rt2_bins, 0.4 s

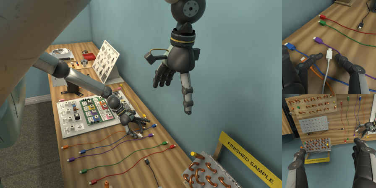R 539 -147 522, 0 0 -100, 0 100 0, 126, tips 0 -75 145, 23 74 147, 0 74 147, -23 74 147. L 595 219 17, 45 -65 -62, -84 -53 -5, 32, tips 0 26 145, 23 -103 129, 0 -24 147, -23 -102 129. Base. Camera 262 -538 807, 34 78 -53, 92 -38 5

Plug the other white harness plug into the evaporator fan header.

0 128 128 128 128 128 128 0 128 128 128 128 128 128 128 128 128 128 128 128 128 128 129 128 128 128 244 128 118 127 128 129 129 128 140 126 128 129 129 128 128 128
